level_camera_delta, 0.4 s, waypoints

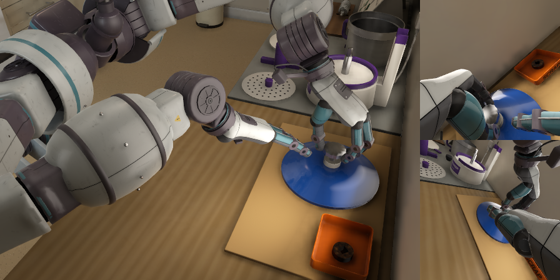R 76 607 639, 1 100 -1, 95 -1 31, 35, tips 73 128 92, 38 177 120, 6 190 126. L 269 589 682, 1 100 1, -83 0 56, 39, tips 21 -28 153, 30 -88 154, 6 -87 154. Base. Camera 676, 0 64 77, 100 1 0

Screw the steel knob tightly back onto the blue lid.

R500501500500500500499t500500500i499499499m500500500 L500500500500556501485t502473493i499516496m501509497 B500500500
